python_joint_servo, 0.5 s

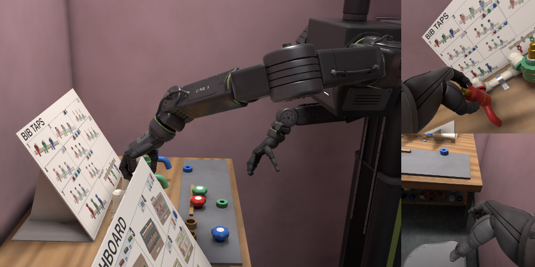R joints -54 3 10 136 24 -55 31, 207 -197 -24, -3 54 -84, 84 -44 -31, 81, tips 13 -10 103, 18 89 104, 3 90 105, -11 90 102, -24 88 86. L joints 95 38 -116 92 56 -52 76, 611 171 139, -2 -1 -100, -100 -5 2, 34, tips 13 -16 104, 20 -62 105, 6 -62 105, -8 -35 55, -18 -33 48. Torso joints 758. Camera 573 1100 570, -11 -94 -33, -99 10 3
right.servo_j([-0.943, 0.044, 0.171, 2.375, 0.418, -0.959, 0.535])
right.gripper.move(0.081)
right.move_thumb(0.013, -0.010, 0.103)
right.move_index(0.018, 0.089, 0.104)
right.move_middle(0.003, 0.090, 0.105)
right.move_ring(-0.011, 0.090, 0.102)
right.move_little(-0.024, 0.088, 0.086)
left.servo_j([1.659, 0.655, -2.018, 1.604, 0.969, -0.901, 1.319])
left.gripper.move(0.034)
left.move_thumb(0.013, -0.016, 0.104)
left.move_index(0.020, -0.062, 0.105)
left.move_middle(0.006, -0.062, 0.105)
left.move_ring(-0.008, -0.035, 0.055)
left.move_little(-0.018, -0.033, 0.048)
torso.move(0.758)

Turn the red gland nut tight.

right.servo_j([-0.944, 0.044, 0.171, 2.373, 0.419, -0.956, 0.534])
left.servo_j([1.663, 0.459, -2.037, 1.490, 1.033, -1.325, 1.938])
left.gripper.move(0.012)
left.move_thumb(0.013, -0.019, 0.105)
left.move_index(0.020, -0.057, 0.105)
left.move_middle(0.006, -0.057, 0.106)
left.move_little(-0.018, -0.033, 0.050)
